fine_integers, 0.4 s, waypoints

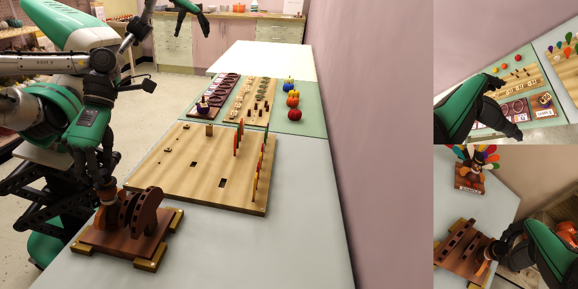R 373 -492 150, 0 1 -100, -25 -97 -1, 24, tips 14 27 125, 25 66 125, 6 66 125, -11 43 56, -22 42 51. L 520 197 312, 0 0 -100, -100 0 0, 96, tips 15 12 123, 21 -106 124, 4 -106 125, -13 -107 122, -28 -104 102. Base. Camera 601 -956 502, 2 86 -52, 100 -1 2
37252,-49207,15036,-31092,3978,61,2435,1372,2679,12467,2465,6605,12520,572,6623,12498,-1053,4323,5568,-2204,4153,5077,51962,19674,31180,22222,-22197,-6,9600,1509,1202,12308,2107,-10567,12423,399,-10621,12530,-1252,-10690,12154,-2813,-10438,10221,0,0,0

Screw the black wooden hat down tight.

37141,-49090,14976,-31211,-2431,6,3868,1553,1808,12408,2460,7447,12517,575,7439,12495,-1053,4123,5968,-2204,4053,5477,51940,19613,31195,22219,-22198,-5,9600,1509,1202,12308,2107,-10567,12423,399,-10621,12530,-1252,-10690,12154,-2813,-10438,10221,-2,-1,0
